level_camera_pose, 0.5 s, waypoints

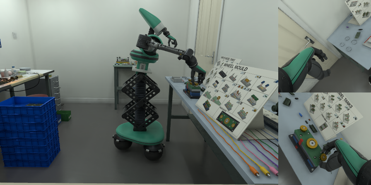R 397 260 1233, 1 100 0, 90 -1 44, 32, tips 15 23 125, 24 70 126, 7 71 125, -10 41 66, -21 39 60. L 383 39 2194, 2 100 0, -97 1 25, 36, tips 15 -21 124, 24 -72 125, 6 -73 126, -10 -40 66, -21 -39 60. Base. Camera 1164, 0 26 97, 100 -2 0
R599565558501600500590499544032t500500500i500500500m500500500r500500500l500500500 L596510798502600500403501525036t500500500i500500500m500500500r500500500l500500500 B500500500

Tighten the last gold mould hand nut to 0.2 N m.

R599565558501600501513499599033r500500499 L596510798501600500403501525036m500501500r500500499
